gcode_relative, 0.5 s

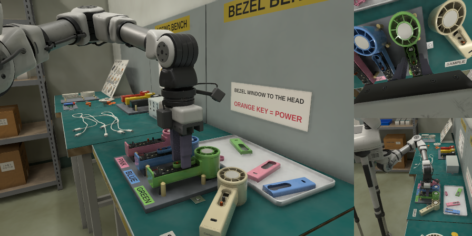R 534 -198 72, 0 0 -100, -35 -94 0, 32. Base. Camera 182 -522 290, 70 66 -26, 68 -73 -4

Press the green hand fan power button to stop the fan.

G91 G1 X-12.0 Y4.6 Z9.5 A0.0 B0.0 C0.0 S0.0
